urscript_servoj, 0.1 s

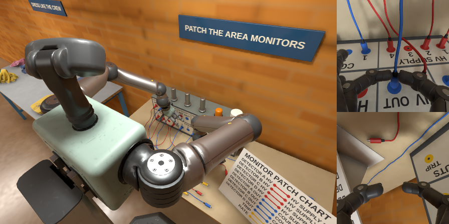R joints 82 21 -122 95 -76 -41 133, 548 -235 153, 41 -41 -82, 76 64 6, 26, tips 0 -23 129, 23 103 129, 0 21 130, -23 103 129. L joints 86 27 -117 85 -55 -23 53, 631 186 171, 36 10 -93, 7 99 14, 7, tips 0 16 130, 23 -77 145, 0 -8 132, -23 -86 142. Torso joints 927. Base. Camera -75 -415 1071, 55 48 -68, 59 -80 -9
servoj([1.4279, 0.3739, -2.1292, 1.6566, -1.3304, -0.7144, 2.3155]) # right
rq_move(202) # right
set_thumb([0.000, -0.023, 0.129]) # right
set_index([0.023, 0.103, 0.129]) # right
set_middle([0.000, 0.021, 0.130]) # right
set_ring([-0.023, 0.103, 0.129]) # right
servoj([1.4955, 0.4662, -2.0377, 1.4902, -0.9618, -0.4009, 0.9195]) # left
rq_move(241) # left
set_thumb([0.000, 0.016, 0.130]) # left
set_index([0.023, -0.077, 0.145]) # left
set_middle([0.000, -0.008, 0.132]) # left
set_ring([-0.023, -0.086, 0.142]) # left
set_torso([0.927])
set_base([0.000, 0.000, 0.0000])

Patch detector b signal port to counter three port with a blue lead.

servoj([1.4277, 0.3741, -2.1293, 1.6552, -1.3290, -0.7139, 2.3135]) # right
rq_move(201) # right
servoj([1.4930, 0.4549, -2.0350, 1.4648, -0.9594, -0.3899, 0.9079]) # left
rq_move(255) # left
set_thumb([0.000, 0.006, 0.124]) # left
set_middle([0.000, 0.008, 0.121]) # left
set_ring([-0.023, -0.087, 0.141]) # left
set_base([0.000, 0.000, 0.0001])
